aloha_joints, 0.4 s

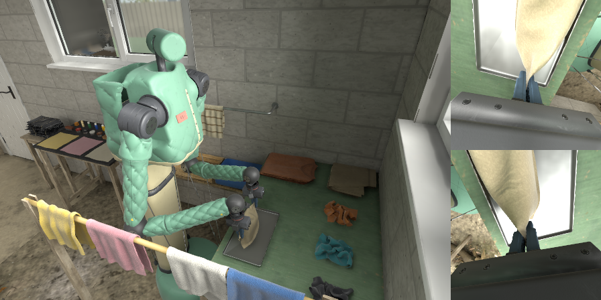R joints -10 15 -20 123 8 -103 -65, 476 -165 884, 10 1 -100, 100 1 10, 5. L joints -13 -3 -19 121 -10 -104 -75, 473 67 882, 10 1 -100, -100 0 -10, 3. Torso joints 945. Base. Camera 836 -1029 1974, -37 77 -53, 92 40 -6
[-0.224, -0.057, -0.331, 2.104, -0.168, -1.810, -1.310, 0.02, -0.179, 0.258, -0.342, 2.153, 0.145, -1.795, -1.141, 0.04, 0.945, 0.000, 0.000, 0.000]

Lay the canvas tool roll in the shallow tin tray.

[-0.222, -0.049, -0.369, 2.091, -0.163, -1.810, -1.268, 0.03, -0.197, 0.274, -0.313, 2.157, 0.166, -1.788, -1.159, 0.04, 0.945, 0.000, 0.000, 0.000]
